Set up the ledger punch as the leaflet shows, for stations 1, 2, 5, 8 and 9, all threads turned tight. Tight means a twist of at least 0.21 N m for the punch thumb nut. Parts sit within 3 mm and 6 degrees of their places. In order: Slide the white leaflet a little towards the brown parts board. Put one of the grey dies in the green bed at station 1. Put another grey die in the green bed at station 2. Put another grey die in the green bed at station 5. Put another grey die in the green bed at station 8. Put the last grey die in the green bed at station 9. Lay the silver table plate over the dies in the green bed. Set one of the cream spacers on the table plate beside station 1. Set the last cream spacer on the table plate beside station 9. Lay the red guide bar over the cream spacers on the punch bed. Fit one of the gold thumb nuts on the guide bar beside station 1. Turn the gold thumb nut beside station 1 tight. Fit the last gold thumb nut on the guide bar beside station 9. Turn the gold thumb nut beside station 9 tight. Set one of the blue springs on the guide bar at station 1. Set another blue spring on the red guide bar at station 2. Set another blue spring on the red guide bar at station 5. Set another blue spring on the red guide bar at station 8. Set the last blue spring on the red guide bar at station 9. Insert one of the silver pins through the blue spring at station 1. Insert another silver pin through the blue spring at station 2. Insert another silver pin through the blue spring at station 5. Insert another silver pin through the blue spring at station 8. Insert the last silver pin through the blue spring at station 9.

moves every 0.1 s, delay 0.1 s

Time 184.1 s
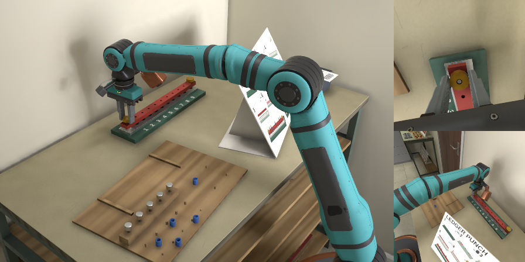C533 R445702576500600500421500562029

R501498500500565500500
R501498500500561500500
R501498500500543500500
R501498500500522500500
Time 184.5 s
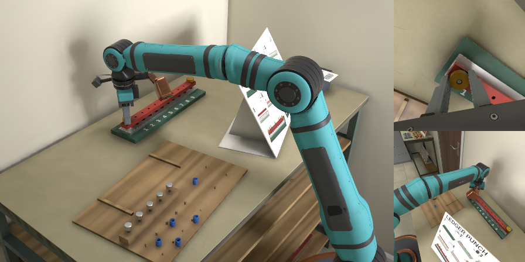C533 R445702576500600500486500599029

hold
hold
hold
R501498500500478500510
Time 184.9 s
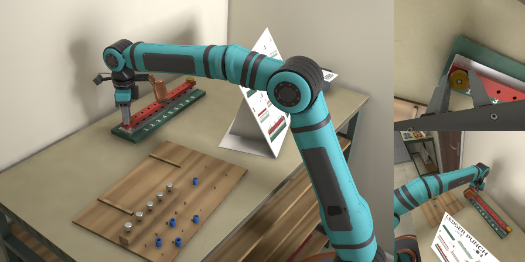C533 R445702576500600500497500600029

R501498500500456500509
R501498500500439500500
R501499500500436500500
R501499500500435500500
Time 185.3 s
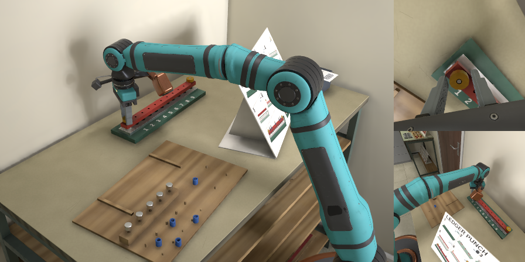C533 R445702576500600500450500586038

R501499500500435500500
R501499500500435500500
R501499500500435500500
R501498500500435501500
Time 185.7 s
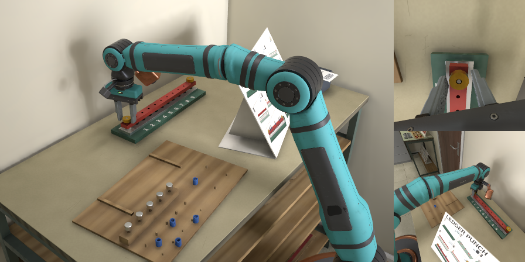C533 R445702576500600500403501525038

R501498499500435501500
R501498499500435501500
R501499500500435501500
R501499500500435501500
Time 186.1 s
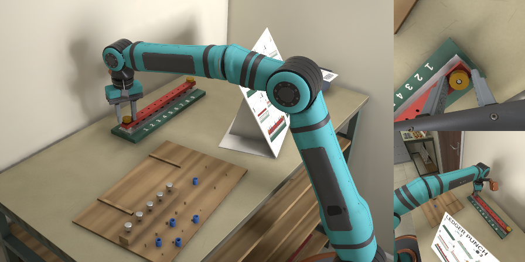C533 R445702576500600500414500449038

R501499500500436501500
R502498500500436501500
R502498500500435500500
R502498500500435500500
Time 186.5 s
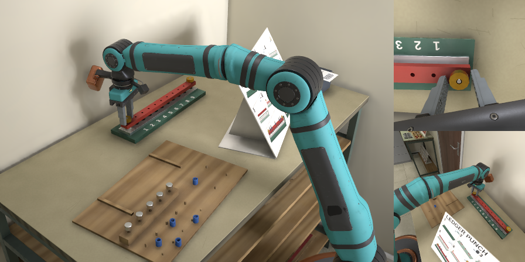C533 R445702576500600500474500403038

R501499500500435500500
R501499500500435500500
R501499500499439500500
R501499500499457500500
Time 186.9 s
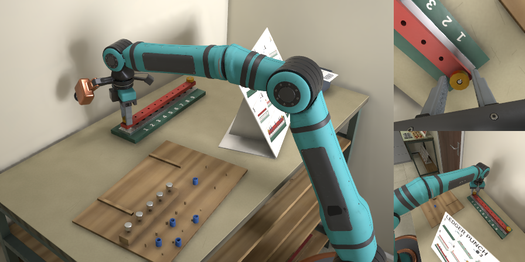C533 R445702576500600500551500414038

R501498500499482500462
R501499500500516500500
R501498500500542500500
R501498500500559500500
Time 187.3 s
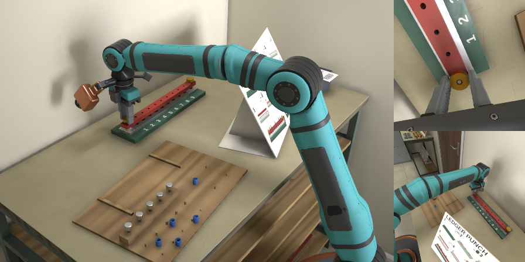C533 R445702576501600500564500423029

R501498500500565501500
R501498500500566500500
R501498500501565500500
R501498500501565500500
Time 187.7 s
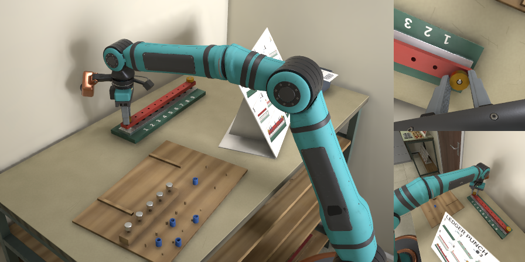C533 R445702576500600499492499400029

R501498500501565500500
R501498500501565500500
R501498500501565500500
R501498500500565500500
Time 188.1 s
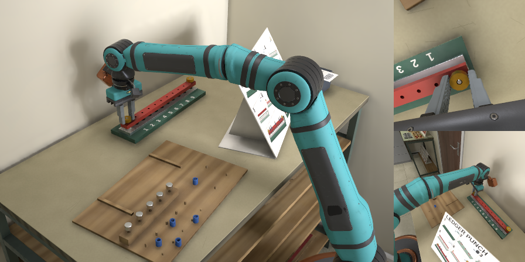C533 R445702576500600500424499435029

R501498500500565500500
R501498500500565499500
R501498500500565499500
R501498500500565500500
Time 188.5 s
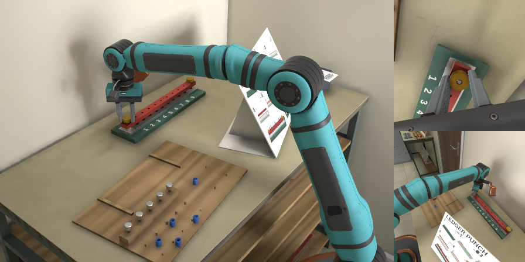C533 R445702576499600500400499508029

R501498500500564500500
R501498500500564500500
R501498500500565500500
R501498500500565500500
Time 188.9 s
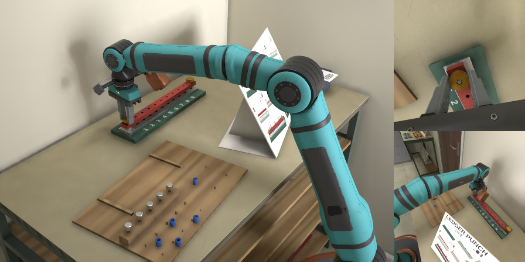C533 R445702576500600500435499576029

R501498500500562500500
R501498500500543500500
R501498500499522500500
hold
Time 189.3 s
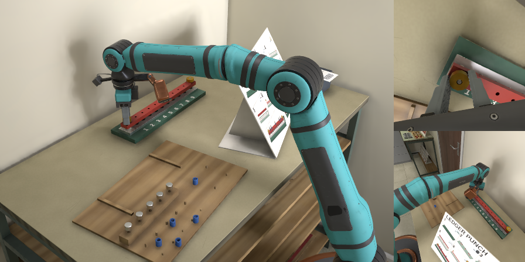C533 R445702576500600501495499600029

hold
R501498500500500500500
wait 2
R501498500500478500510
R501498500500456500509
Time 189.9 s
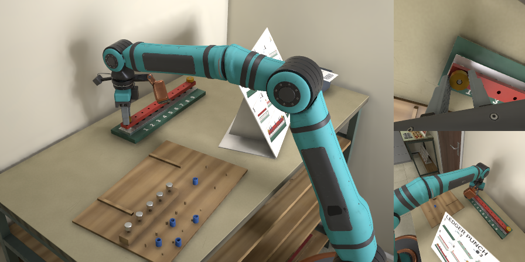C533 R445702576500600500497500600029

R501498500500439500500
R501499500500436500500
R501499500500435500500
R501499500500435500500
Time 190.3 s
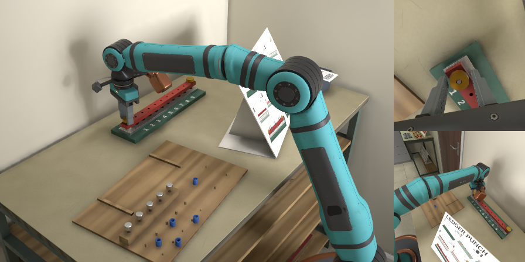C533 R445702576500600500434500575038

R501499500500435501500
R502499500500435501500
R502498500500435501500
R502498500501435500500
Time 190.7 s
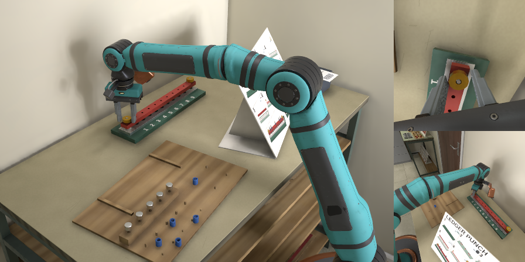C533 R445702576500600499400500506038

R501498500501435501500
R501499499500435501500
R501499499500435501500
R501499500500435500500
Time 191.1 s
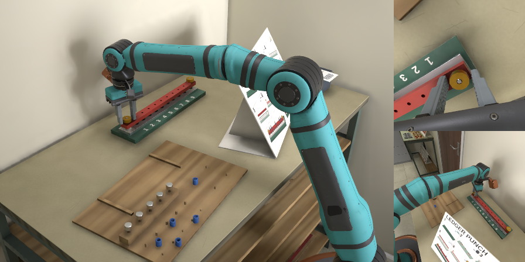C533 R445702576500600500425500433038

R501499500500435500500
R501498500500436500500
R501498500499436500500
R501498500499436500500
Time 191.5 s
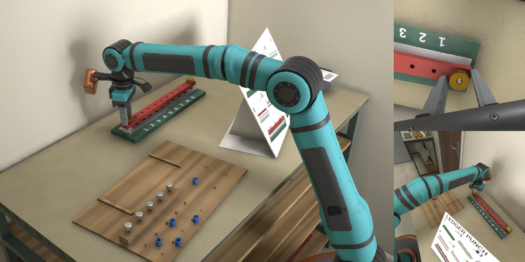C533 R445702576500600500494500400038

R501499500499435500500
R501499500500438501500
R501498500500457501500
R502498500500482500462
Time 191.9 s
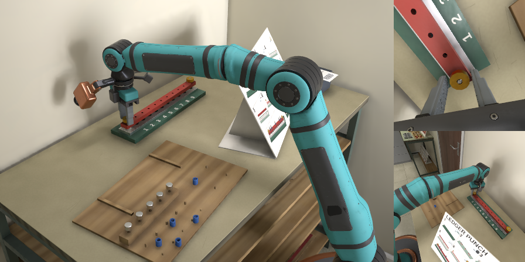C533 R445702576500600500565500424038

R501499500499516500500
R501499500499542500500
R501499500500559500500
R501499500500565500500
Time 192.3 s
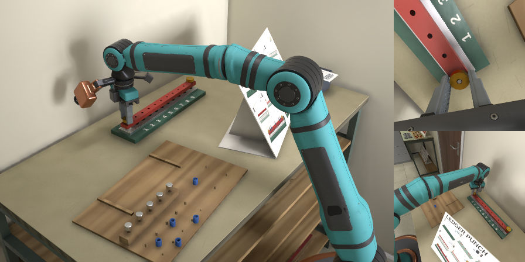C533 R445702576500600499549500413029

R501499500500566500500
R501499500500565500500
R501499500500565500500
R501499500500565500500
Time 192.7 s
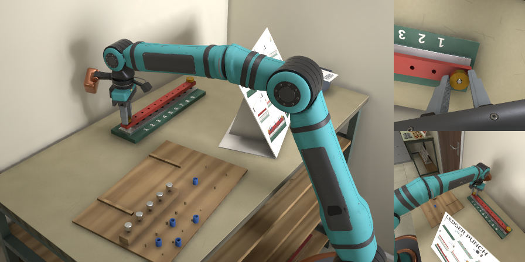C533 R445702576500600499473499404029

R501499500500565500500
R501499500500565500500
R501499500500565500500
R501499500500565500500
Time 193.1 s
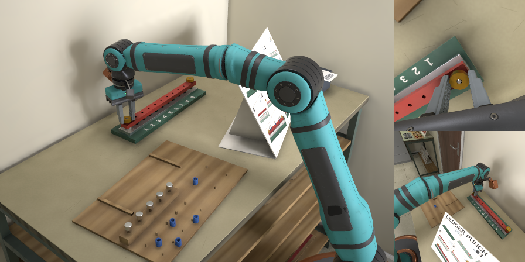C533 R445702576500600500413499451029

R501499500500565500500
R501499500500564500500
R501499500500564500500
R501499500500565500500
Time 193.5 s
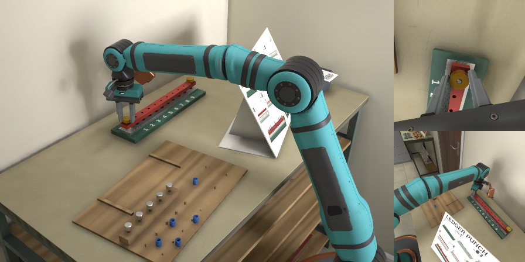C533 R445702576499600500404499527029

R501499500500565500500
R501499500500565500500
R501499500500565500500
R501499500500561500500
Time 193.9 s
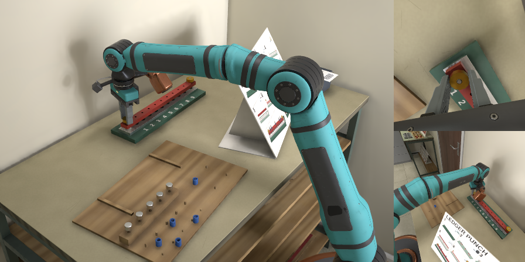C533 R445702576500600501451499587029

R501499500499543500500
R501499500499522500500
hold
hold
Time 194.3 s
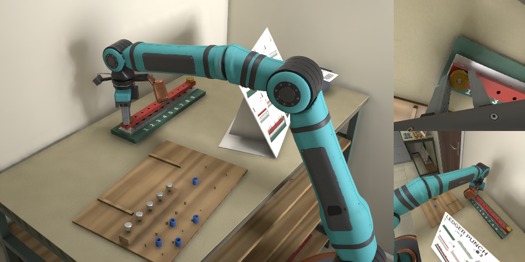C533 R445702576500600500497500600029

hold
R501499500500478500510
R501499500500456500509
R501499500500439500500
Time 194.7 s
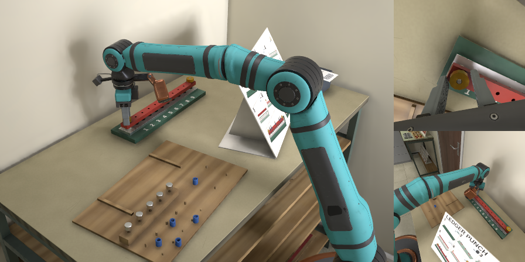C533 R445702576500600500485500599039

R501499500500435500500
R501498500500435500500
R501498500500435500500
R501498500500435501500
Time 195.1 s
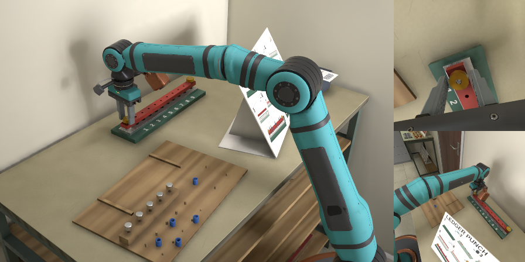C533 R445702577500600500420500560038

R501499500500439501500
R501499499500457501500
R501499499500481500462
R501498499500514500500
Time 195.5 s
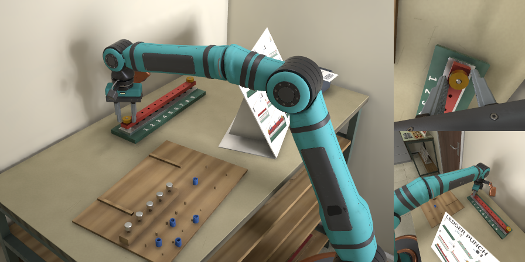C533 R445703576500600500400500499038

R501498500500538500500
R501498500501550501500
R501498500501549500500
R501498500500543500500
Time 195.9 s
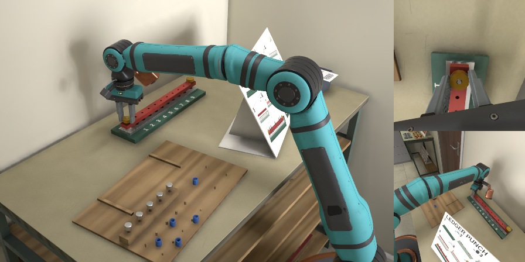C533 R445703576500600500408500538029

R501498500500537500500
R501498500500534500500
R501498500500533500500
R501498500500533500500
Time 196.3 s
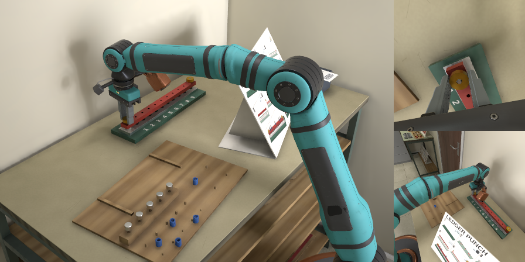C533 R445703576500600501434500575028

R501499500500531500500
R501499500500522500500
R501499500500512500500
hold
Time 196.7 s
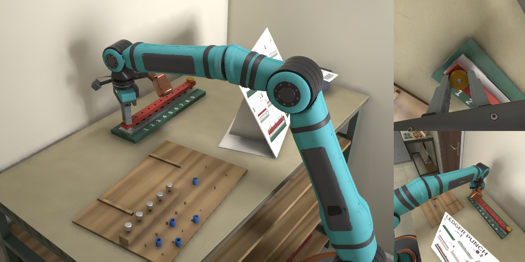C533 R445703576500600501462500592027

R501499500500499500500
hold
hold
hold
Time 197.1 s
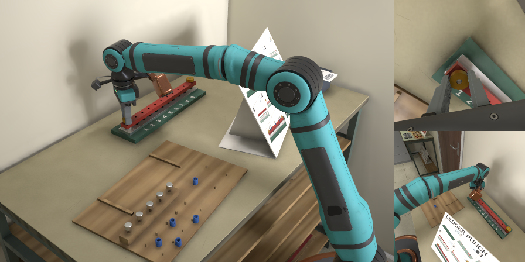C533 R445703576501600500462500593027

hold
R501499500500504500500
R501499500500507500500
R501499500500508500500
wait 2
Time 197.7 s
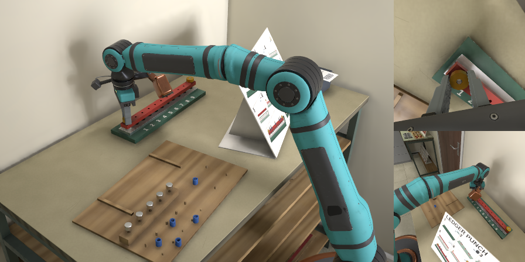C533 R445703576501600500467500594027

hold
R501499500500501500511
hold
hold
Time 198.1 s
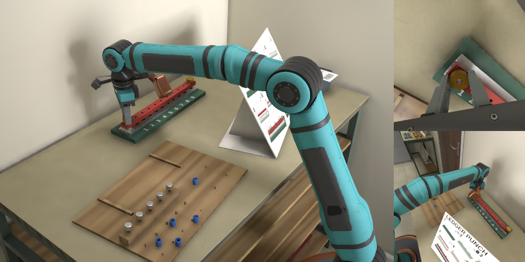C533 R445703576501600500468500595038

hold
R501496500
R501488500
R503479498
R511473489500496501500
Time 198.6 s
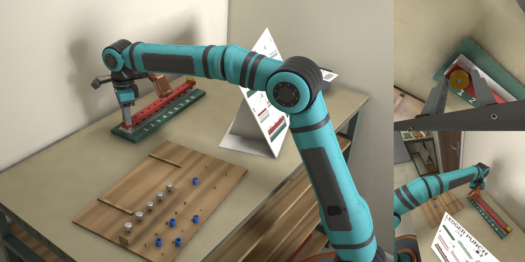C533 R445702576501600500469500595038

R522472476500490501500
R536475460500477501500
R545480450500466500500
R548487446500457500500
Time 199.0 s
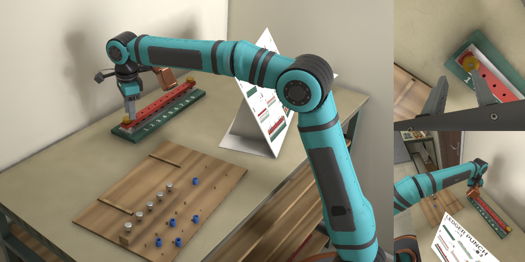C533 R451693570500600500459500591038

R547492449500455500490
R543496452500454500500
R542497454500454500500
R541499455500454499500
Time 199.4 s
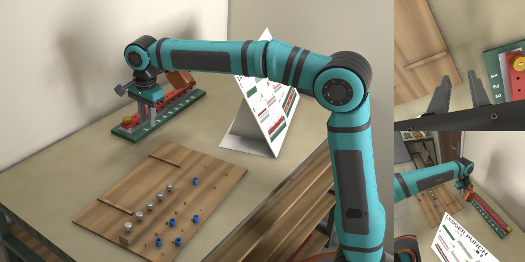C533 R466690552500600501418499558028

R541501454500454500500
R541504454500454500500
R542506453500454500500
R545510451500455500500
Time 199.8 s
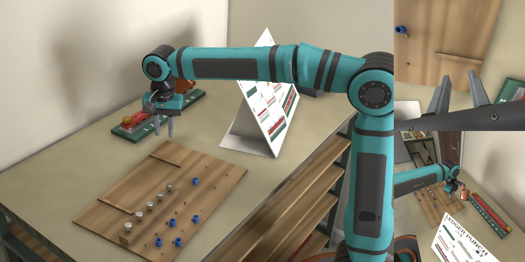C533 R480691536499600501400499506028

R546516449500456500500
R543524453499463500500
R536529460499472500500
R524529474499484500500
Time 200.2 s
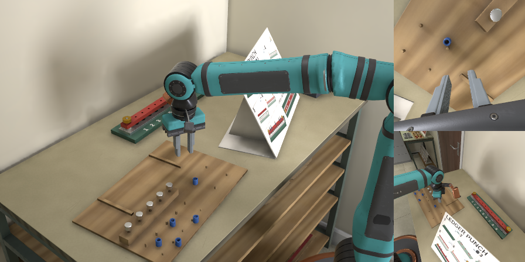C533 R496696519499600501411500454028

R514524486
R505514495500498500500
R502506498
hold
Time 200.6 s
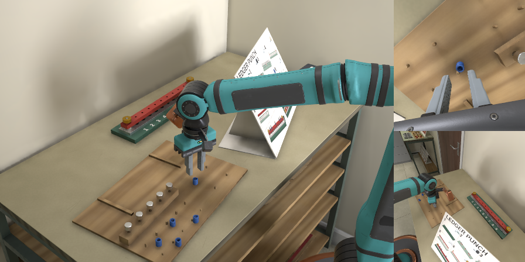C533 R502705512499600500419500442028

hold
hold
R502501498
R502504496
R502507495
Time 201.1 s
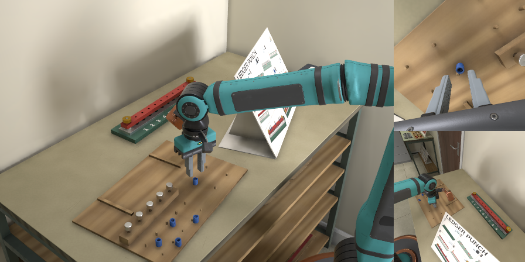C533 R502706512500600500419500442028

R501510497
R501511499
R501512500
R501509500
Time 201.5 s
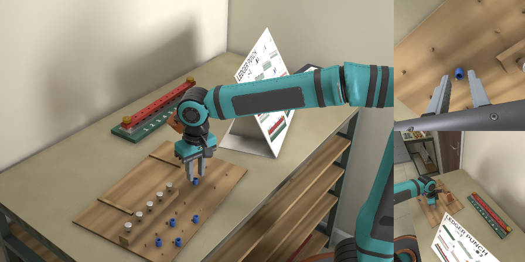C533 R502709511500600500419500442028

R501507500
R501504500
R501502500500500500472
hold
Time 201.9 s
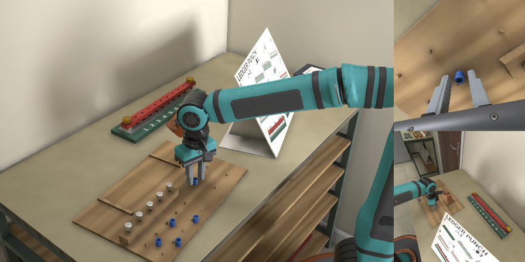C533 R502712511500600500419500442028

hold
hold
R501497500
R501491500
